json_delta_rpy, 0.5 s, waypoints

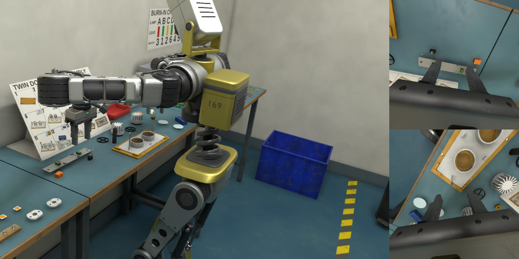R 323 -243 124, 1 1 -100, 64 77 1, 54. L 380 186 122, 1 0 -100, 2 100 0, 54. Base. Camera -421 1150 713, 33 -86 -38, -90 -41 13

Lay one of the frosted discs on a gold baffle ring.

{"right": {"position": {"x": 31.5, "y": -147.3, "z": -59.7}, "rotation": {"roll": -0.5, "pitch": 0.0, "yaw": 0.0}, "grip": 0.55}, "left": {"position": {"x": 0.3, "y": 0.1, "z": -0.1}}, "base": {"forward": 0.0, "left": 0.1, "turn_left": 0.0}}
